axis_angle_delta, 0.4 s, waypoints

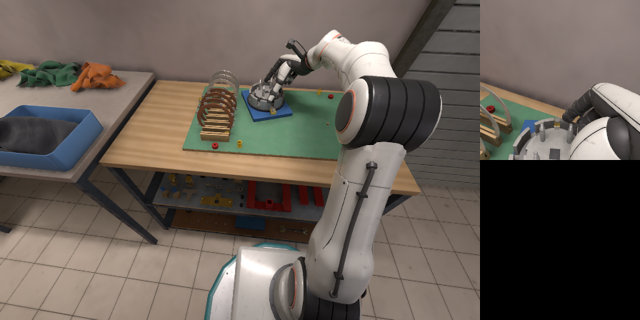R 782 110 860, -3 52 -85, 100 9 1, 97, tips 21 -16 175, 21 143 178, 9 63 95, -14 60 82, -31 58 74. Base. Head 5 52. Camera 17 163 1313, 62 6 -78, 9 -100 0

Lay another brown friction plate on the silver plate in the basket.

position: 0.0 0.0 0.0; rotation: 0.00 -0.97 -0.23 0.1; gripper: 9.7; thumb: 0.0 -0.1 0.0; index: 0.0 0.6 -0.2; middle: 0.0 -0.1 1.0; ring: 0.0 -0.4 1.0; little: 0.1 -0.3 0.9
base: 0.0 -0.1 0.0
